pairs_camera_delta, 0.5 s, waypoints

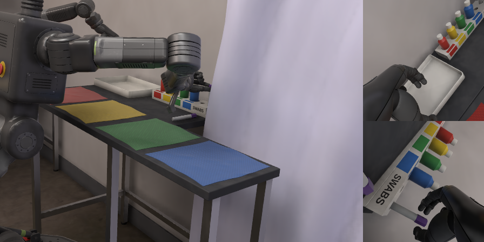R 105 -126 1652, 91 13 40, -35 -29 89, 31, tips 14 24 124, 23 70 125, 7 70 125, -10 40 65, -21 38 58. L -309 -283 1864, -7 96 28, -93 4 -35, 62, tips 15 -8 124, 23 -85 126, 6 -86 125, -10 -40 66, -22 -39 59. Base. Camera 445, 7 -96 -28

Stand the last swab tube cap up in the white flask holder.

R: position x=-15 y=-12 z=-10 grip=+1 thumb thumb_x=+0 thumb_y=+0 thumb_z=+0 index index_x=+0 index_y=+0 index_z=+0 middle middle_x=+0 middle_y=-1 middle_z=+0 ring ring_x=+0 ring_y=+0 ring_z=+1 little little_x=+0 little_y=+1 little_z=+2 | L: position x=+0 y=+0 z=+0 grip=-1 thumb thumb_x=+0 thumb_y=+0 thumb_z=+0 index index_x=+0 index_y=+0 index_z=+0 ring ring_x=+0 ring_y=-1 ring_z=+0 little little_x=+1 little_y=+0 little_z=-1 | base forward=+0 left=+0 turn_left=+0.0
